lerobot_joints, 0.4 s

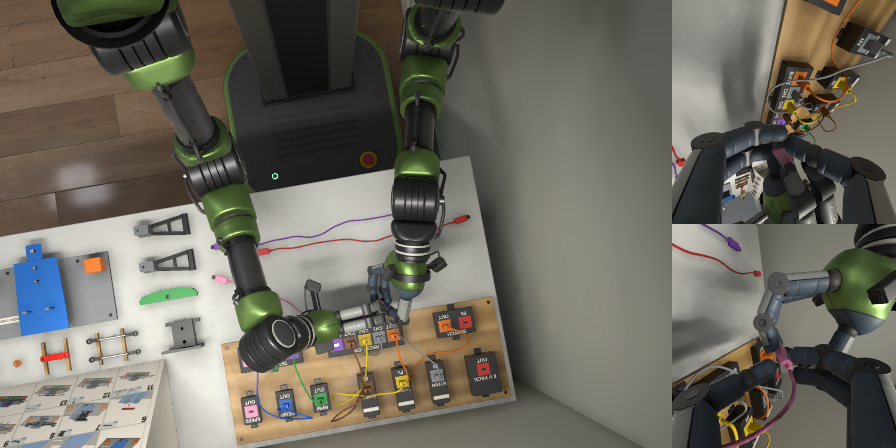R joints -9 17 97 35 -107 -71, 534 51 124, -7 96 -28, -1 28 96, 13, tips 0 -16 129, 12 15 131, -12 14 131. L joints -17 -10 129 -8 -45 -145, 529 55 110, 50 -41 -76, 87 19 46, 1, tips 0 9 128, 12 -5 128, -12 -14 131. Torso joints 575. Base. Camera 461 -22 1401, -7 2 -100, 18 98 0
{"right_j1.pos": -9.5, "right_j2.pos": 16.9, "right_j3.pos": 97.4, "right_j4.pos": 35.4, "right_j5.pos": -107.3, "right_j6.pos": -71.4, "right_grip.pos": 10, "right_thumb_x.pos": 0.0, "right_thumb_y.pos": -15.7, "right_thumb_z.pos": 129.4, "right_index_x.pos": 11.5, "right_index_y.pos": 14.8, "right_index_z.pos": 130.6, "right_middle_x.pos": -11.5, "right_middle_y.pos": 14.2, "right_middle_z.pos": 130.7, "left_j1.pos": -17.5, "left_j2.pos": -10.5, "left_j3.pos": 128.6, "left_j4.pos": -7.7, "left_j5.pos": -45.1, "left_j6.pos": -144.8, "left_grip.pos": 1, "left_thumb_x.pos": 0.0, "left_thumb_y.pos": 8.5, "left_thumb_z.pos": 127.8, "left_index_x.pos": 11.5, "left_index_y.pos": -5.3, "left_index_z.pos": 128.4, "left_middle_x.pos": -11.5, "left_middle_y.pos": -14.2, "left_middle_z.pos": 130.9, "t1.pos": 574.8, "forward.pos": 0.0, "left.pos": 0.0, "turn_left.pos": 0.0}

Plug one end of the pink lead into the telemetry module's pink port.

{"right_j1.pos": -8.0, "right_j2.pos": 14.4, "right_j3.pos": 97.4, "right_j4.pos": 40.6, "right_j5.pos": -103.9, "right_j6.pos": -68.5, "right_grip.pos": 10, "right_thumb_x.pos": 0.0, "right_thumb_y.pos": -15.7, "right_thumb_z.pos": 129.4, "right_index_x.pos": 11.5, "right_index_y.pos": 14.6, "right_index_z.pos": 130.7, "right_middle_x.pos": -11.5, "right_middle_y.pos": 14.5, "right_middle_z.pos": 130.9, "left_j1.pos": -17.5, "left_j2.pos": -10.5, "left_j3.pos": 128.6, "left_j4.pos": -7.7, "left_j5.pos": -45.1, "left_j6.pos": -144.8, "left_grip.pos": 0, "left_thumb_x.pos": 0.0, "left_thumb_y.pos": 6.1, "left_thumb_z.pos": 126.5, "left_index_x.pos": 11.5, "left_index_y.pos": -5.6, "left_index_z.pos": 128.2, "left_middle_x.pos": -11.5, "left_middle_y.pos": -9.2, "left_middle_z.pos": 128.9, "t1.pos": 574.8, "forward.pos": 0.0, "left.pos": 0.0, "turn_left.pos": 0.0}
